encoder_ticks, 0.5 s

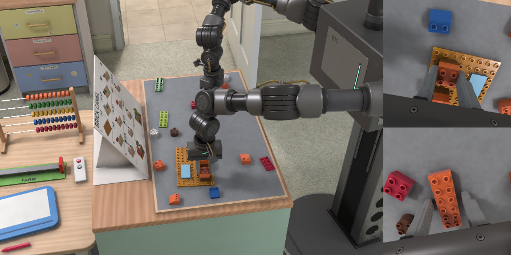R joints 95 60 -120 115 -65 -8 16, 413 -411 831, 0 0 -100, -80 -60 0, 48. L joints 93 -14 -124 52 -63 23 54, 596 -16 853, 0 0 -100, 96 -29 0, 31. Torso joints 730. Base. Camera 1001 1051 2035, -24 -72 -65, -94 34 -2
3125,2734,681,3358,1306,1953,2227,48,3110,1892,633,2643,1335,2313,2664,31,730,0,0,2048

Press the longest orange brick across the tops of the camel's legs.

3123,2733,682,3359,1307,1946,2229,0,3113,1893,635,2647,1333,2313,2665,42,730,0,0,2048
